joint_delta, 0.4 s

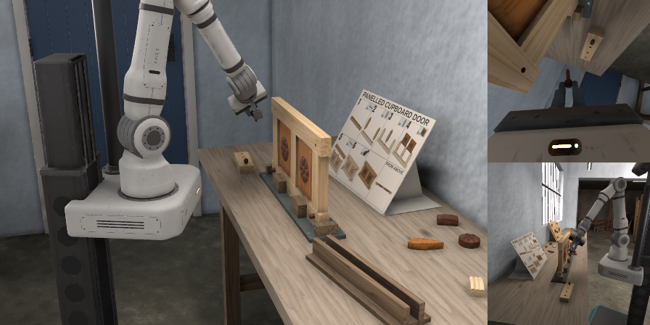R joints -42 6 141 101 36 8, 297 383 233, 1 79 -62, -83 -34 -45, 12. Torso joints 499. Base. Camera 544 -1542 739, -13 93 -33, 99 13 -2

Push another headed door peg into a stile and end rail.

R607391543462540358488 B500500500
